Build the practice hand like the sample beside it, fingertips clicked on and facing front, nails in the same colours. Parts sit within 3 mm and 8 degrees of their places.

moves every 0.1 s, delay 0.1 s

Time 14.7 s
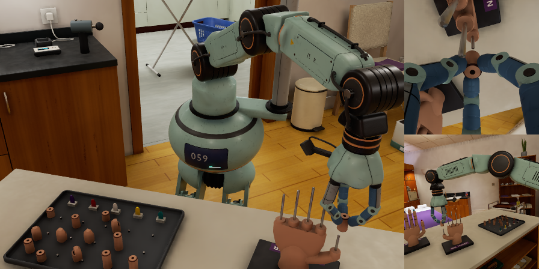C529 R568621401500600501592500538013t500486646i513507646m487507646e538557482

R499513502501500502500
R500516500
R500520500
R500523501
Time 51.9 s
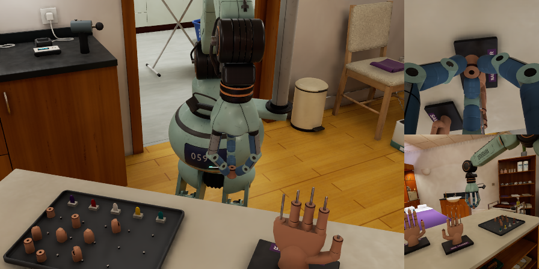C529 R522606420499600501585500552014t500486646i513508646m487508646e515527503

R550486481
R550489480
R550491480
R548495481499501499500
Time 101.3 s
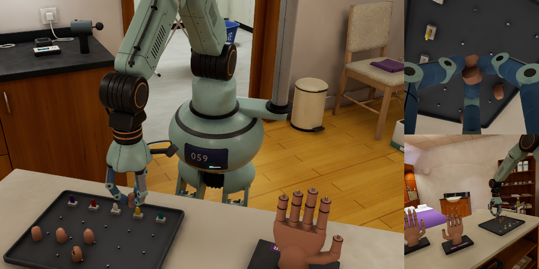C529 R470632434500600499467499406015t500484646i512508646m486508646e494527506

R540463486500493500500
R541465486500492499500
R542467486500492499500
R543468485500492500500
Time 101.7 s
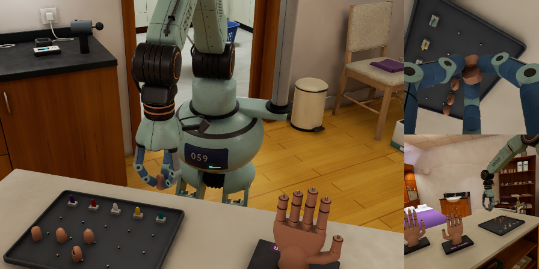C529 R488616428500600499478499403015t500484646i513508646m486508646e502524509

R543469485500492500500
R545470485500492499500
R545471485501493499500
R546473484501493499500
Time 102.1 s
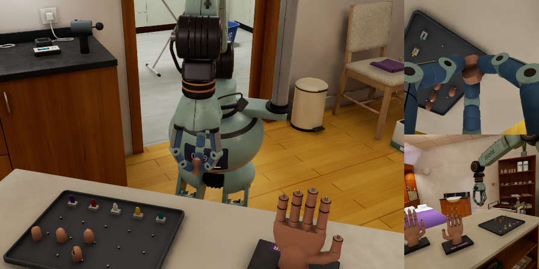C529 R505605423500600499488499401015t500484646i513508646m486508646e508524507

R547475484500492500500i478484484m524484483
R548479484500492500500
R549481483500492499500
R550485483500493499500
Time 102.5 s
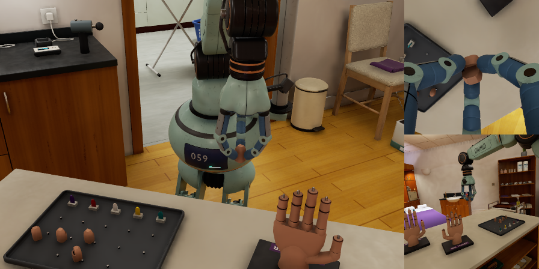C529 R528593415500600500501500400015t500484646i513507646m486508646e516529501

R551489483500493500500
R552496483500492500500
R551504482499492499500
R548517483499492499500
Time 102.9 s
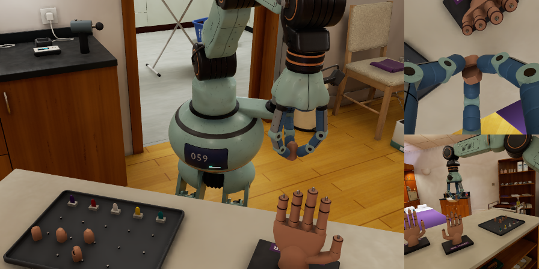C529 R548590409499600500511500401015t500484646i513507646m486508646e528541491

R543529486500492500500
R534540489500493500500
R525547491500493499500
R515549495500493499500
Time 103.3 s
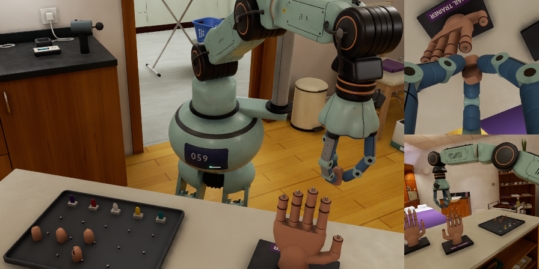C529 R566607403500600500523500403015t500484646i513507646m486508646e537554484

R507545497499494500500
R503534499499496500500
R501521500
R500510500
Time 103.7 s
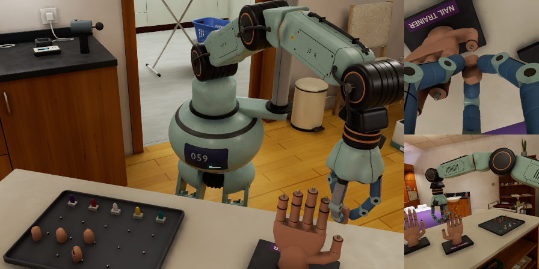C529 R568621402500600500529500404015t500484646i513507646m486508646e537555483

Rm523483483
hold
hold
R499505501500499500500
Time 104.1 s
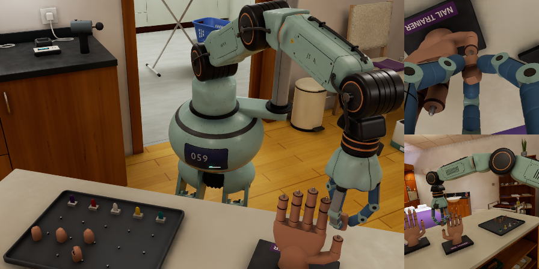C529 R568623402500600500529500404015t500484646i513507646m486508646e537555483

R499510501
R499511500
R500510500
R500506500
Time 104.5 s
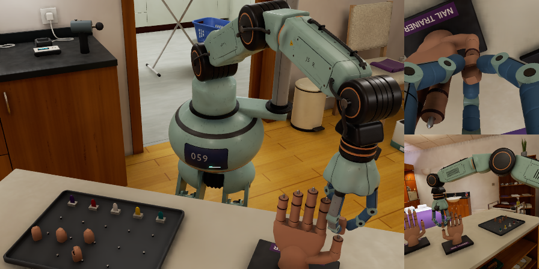C529 R568627402500600500530500405015t500484646i512507646m486508646e537555483

hold
hold
R500503500501498500500
R500505500
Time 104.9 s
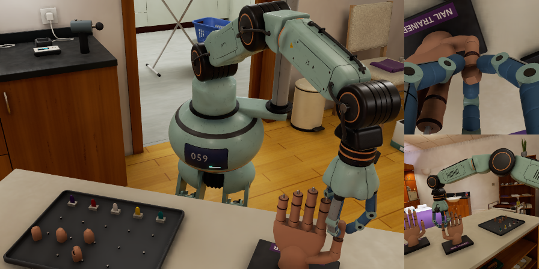C529 R568628402500600500531500405015t500484646i512507645m486508646e537556483

R500508500501499501500
R500510500t500521488i479484485
R500512500
R500515500501500500500
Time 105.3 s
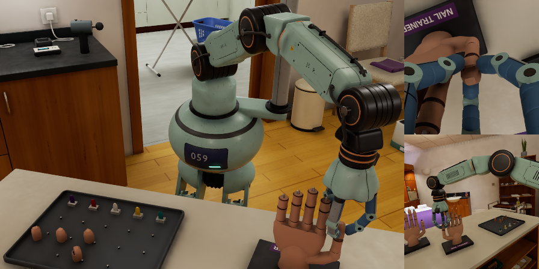C529 R568629402499600500532500405015t500483646i512507645m486507645e538557482

R500516500t500521489i477487484m525487484
R500517500
hold
R499513501
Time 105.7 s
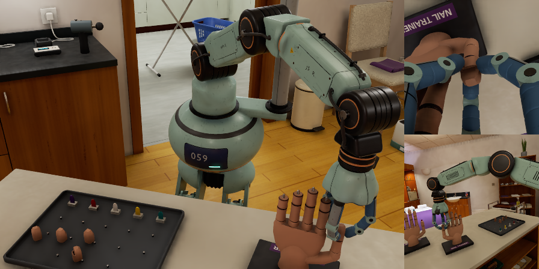C529 R568630402500600500532500405015t500483646i512507644m486507645e538557482

R499507500
R500501500
R500500500
hold
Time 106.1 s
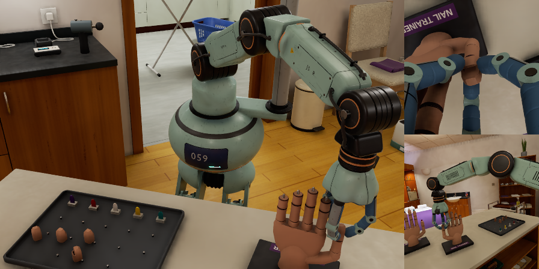C529 R568630402499600501532501405015t500484646i512507645m486508645e538558482

hold
R500500500t500511495i487492493m513492493
R500499500t500499500i499500500m501500500
R500493500t500498500i502501500m498501500
R500485500t500496500i503502500m497502500
R499470500
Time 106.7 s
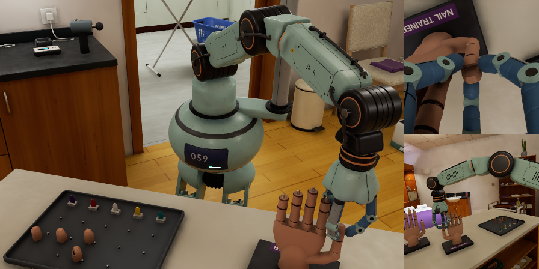C529 R568627402499600501532501405020t500481646i514509645m484509646e538557482

R498458501i503501500m498501500
R491452502t500498500i503501500m498501500
R482454504i503501501m498501500
R468461507500501500500i503502501
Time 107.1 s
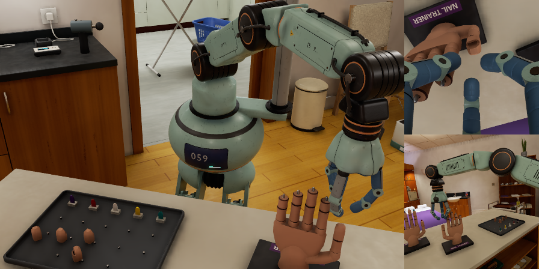C529 R565610403499600501532501405026t500478646i517510645m482510646e535553484

R457471509m498501501
R451482511500501500500
R448492512t500499500
R448500512500501500500
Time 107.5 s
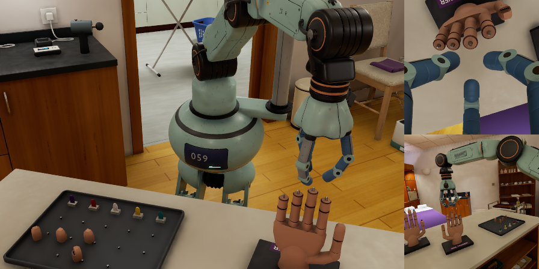C529 R547599407500600500531500405029t500478646i519511646m480511647e524539491

R447505512500502500500
R448509512
R448512512
R449514512500501501500
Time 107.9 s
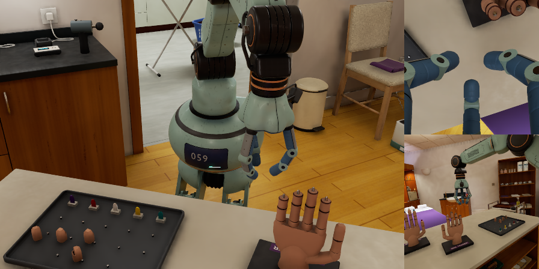C529 R524602412500600500529500404030t500477646i519512646m480511647e514531498

R449516512
R450517511500501500500
R450518511500502500500
R451520511
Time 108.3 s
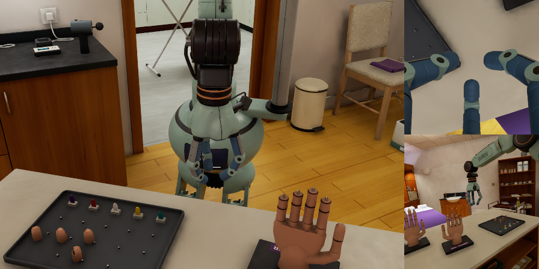C529 R502609417500600500528500404030t500477646i519512646m480511647e505528501

R452521511500501501500
R452523511
R452524511500501500500
R453525511500502500500
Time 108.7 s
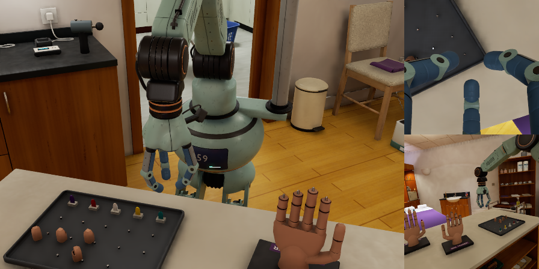C529 R481618421500600500526500403030t500477646i519512646m480511647e497530502

R454525511
R454527511500501501500
R454528510500501501500
R455530510
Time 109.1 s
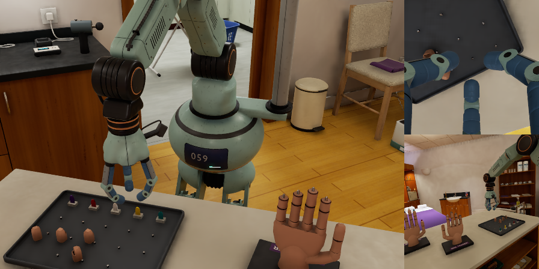C529 R460630426501600500524500403030t500477646i519512646m480511647e488534499

R458531509500501500500
R462533508
R468532508500501501500
R479525505
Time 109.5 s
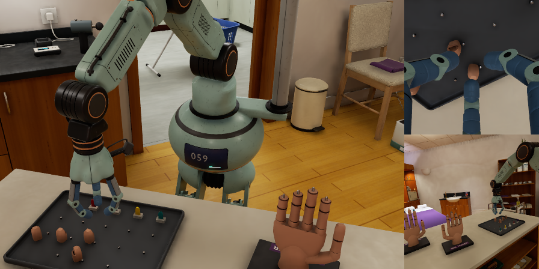C529 R443644429501600500523500403030t500477646i519512646m480511647e478542496

R490517503
R497509501
hold
hold
